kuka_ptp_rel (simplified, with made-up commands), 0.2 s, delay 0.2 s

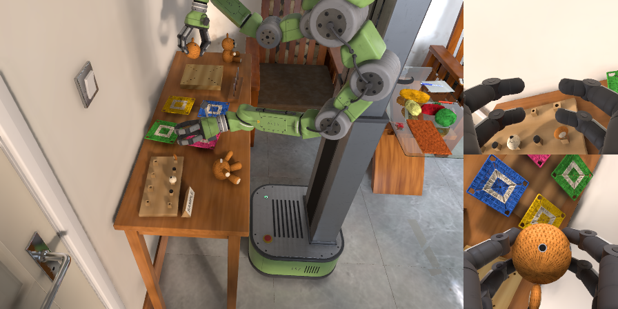R joints 18 -11 66 70 132 164 71, 504 -229 1027, 18 35 -92, 83 45 34, 43, tips 19 -29 145, 18 30 145, -18 31 145, -18 -30 145. L joints -28 -46 55 66 75 49 -28, 520 152 912, 95 25 -17, 15 -88 -45, 33, tips 19 25 131, 18 -24 131, -18 -24 131, -18 25 131. Torso joints 760. Base. Camera 301 984 1643, 2 -72 -70, -100 -5 2

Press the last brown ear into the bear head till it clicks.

R: GRIP(28.0)
L: GRIP(59.5)
L: SET_thumb({thumb_x 0.0, thumb_y 18.4, thumb_z 12.5})
L: SET_index({index_x 0.0, index_y -19.4, index_z 12.5})
L: SET_middle({middle_x 0.0, middle_y -19.3, middle_z 12.5})
L: SET_ring({ring_x 0.0, ring_y 19.1, ring_z 11.7})
